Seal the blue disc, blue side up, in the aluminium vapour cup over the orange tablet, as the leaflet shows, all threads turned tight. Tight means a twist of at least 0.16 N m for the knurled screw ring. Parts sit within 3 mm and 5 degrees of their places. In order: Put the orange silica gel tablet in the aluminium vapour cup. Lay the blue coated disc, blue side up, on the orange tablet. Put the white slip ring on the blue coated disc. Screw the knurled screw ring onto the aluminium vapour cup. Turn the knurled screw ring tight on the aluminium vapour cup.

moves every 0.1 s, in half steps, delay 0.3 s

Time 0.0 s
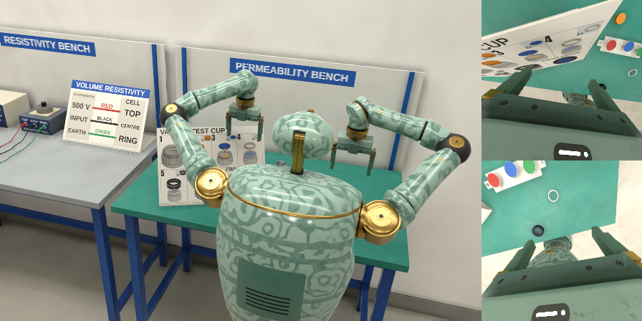C529 R598687567500600500595500469110e658644527 L510686620500600499595500469110e448651587

hold
R499494497 L499494497e500490496
R499482497e499488497 L499482497e499470487
R500468496e496474494 L500468496e501454483
R498458495e493462490 L500456496e503446484
R499448497503500499500e492454488 L500446496503500499500e504442482
R501448498e492454488 L499446497e505444483
R501456498e493458490 L498454499500500500500e506450487
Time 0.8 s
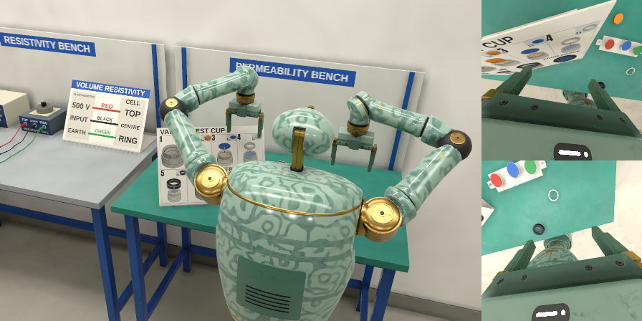C529 R598682567500600500595500469110e658641526 L510680619500600499595500469110e449646585

R500458500e493458490 L500458500e507452490
R500458500e493458490 L500460500e507454490
R498462499e492460492 L500462500e504456491
R500460500e492460492 L500460500e504456491
R500462500e494460493 L500462500e503458493
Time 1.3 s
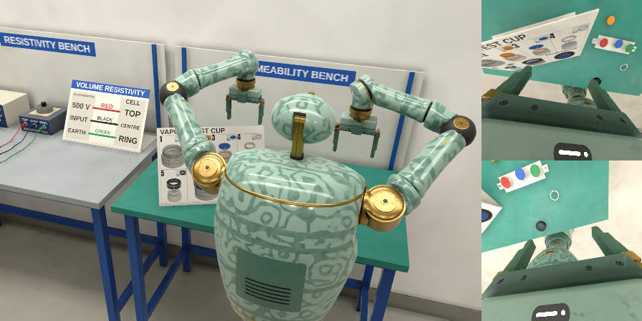C529 R598668566500600501595500469110e656628523 L510667619500600500595500469110e450630581

R500460500e494458493 L501460498e506456492
R500462500e494460493 L500460500e506456492
R502466501500500500500e496462494 L500468500500500500500e505460493
R502480501e497472497 L500482500e503470497
R499492502499500502500
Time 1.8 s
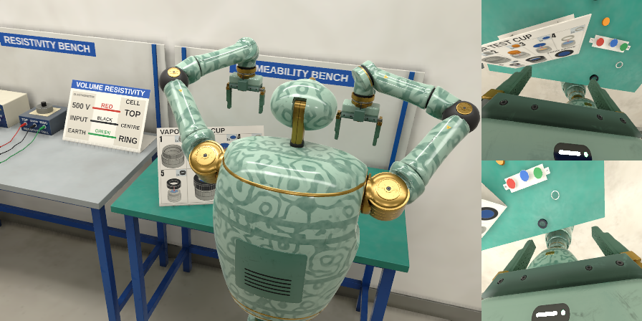C529 R598656567500600501595500469110e653615520 L510655619500600500595500469110e452615578

R500498500 L499498502500500500500
R500498500500500500500
L501496498
hold
hold
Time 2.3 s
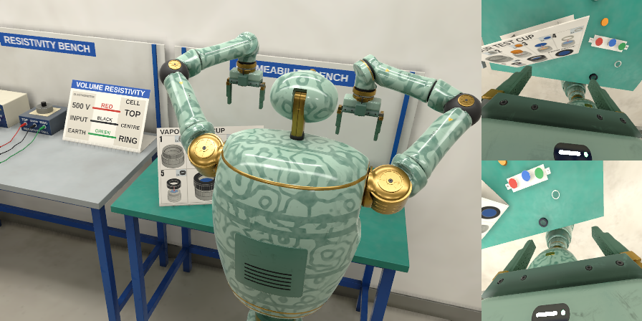C529 R598654567499600500595501469110e653611520 L510653620500600499595500469110e452612578

B502505503
B504514509
B507522514
B509530519
B511538524
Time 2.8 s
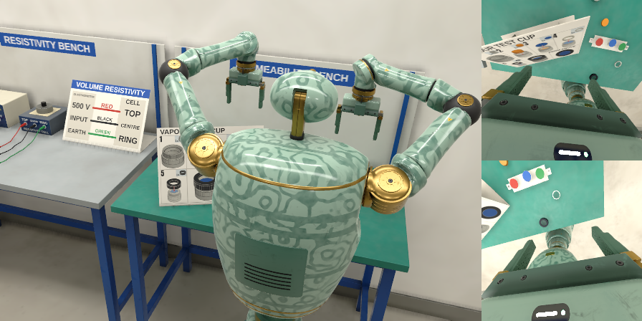C529 R596654569499600501595501470110e650611523 L507652621499600500595501470110e449612578

B514545528
B516551532
B516556535
B517561538
R496498498 B518563539
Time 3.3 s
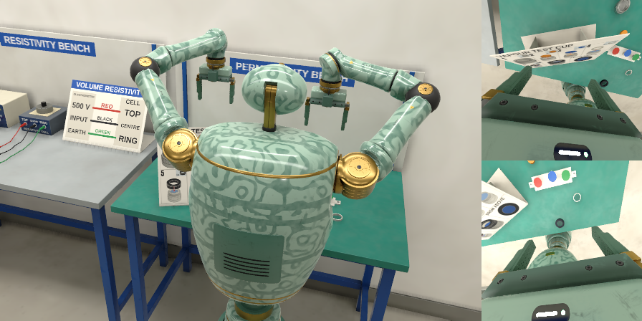C529 R571654585499600500598501478110e633611541 L478652629500600500598500478110e428612581

B519565540
B519566541
B518563540
B518562539
B517558536
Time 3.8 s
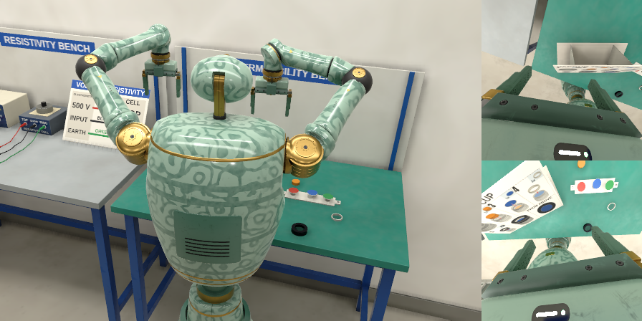C529 R525654609499600500600501493110e594611573 L427653638500600499600500493110e385612583

B516554534
B514548530
B512541525
B511534521
B508526516
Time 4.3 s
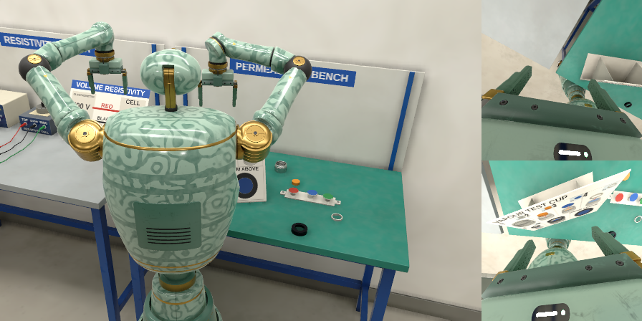C529 R475654625500600500600500508110e545611602 L373653639500600499600500508110e337612577

B505517511
B503508505
hold
hold
hold
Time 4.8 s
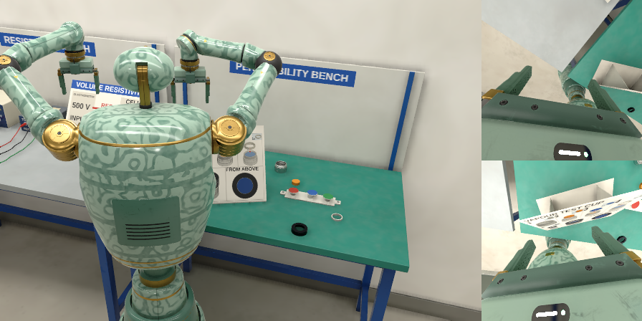C529 R457654628500600500599500513110e528611610 L355653637500600499599500513110e322612574

hold
hold
hold
R515502491500504500497
R531504479500510500489
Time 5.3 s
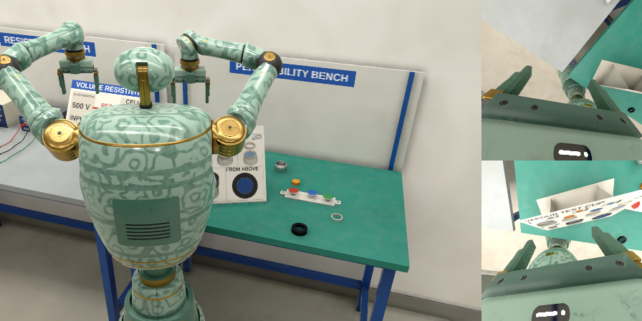C529 R458654628499600500599501513110e528611610 L355653637500600499599500513110e322612574

R553508464500518500500
R574510451500524500491
R585512446500526500500
R588514445500528500492
R586514444498530499500
